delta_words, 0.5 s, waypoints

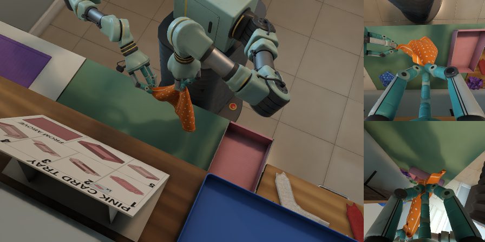R -82 1016 559, 47 61 -64, 76 9 64, 0, tips 0 -8 147, 7 4 147, -3 4 147. L 30 858 496, 0 100 1, 100 0 6, 0, tips 0 9 145, -1 -4 145, -10 -1 144. Base. Camera 1191, 3 92 39, 100 -3 0

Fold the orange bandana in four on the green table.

R left 16 up 25 away 15 tipaway 11 ccw 6 tipleft 11 open 37t500528482i468481471m529481472 L right 15 down 14 away 2 tipaway 0 open 28t500477485i474520474m528512479 B500500500
